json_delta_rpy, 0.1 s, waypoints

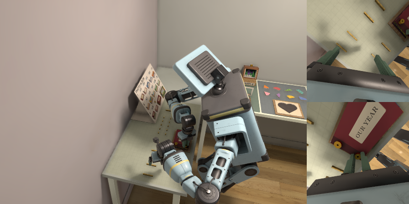R 260 49 43, 0 0 -100, -78 -63 0, 18. L 407 259 113, 14 -32 -94, -92 -38 -1, 106. Base. Camera 333 1130 1222, 10 -78 -61, -99 -13 0

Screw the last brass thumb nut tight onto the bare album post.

{"right": {"position": {"x": 0.3, "y": -0.6, "z": -1.0}, "rotation": {"roll": 0.0, "pitch": 0.0, "yaw": 3.5}, "grip": 0.26}, "left": {"position": {"x": 0.0, "y": 0.0, "z": 0.8}}, "base": {"forward": -0.3, "left": 0.4, "turn_left": 0.0}}
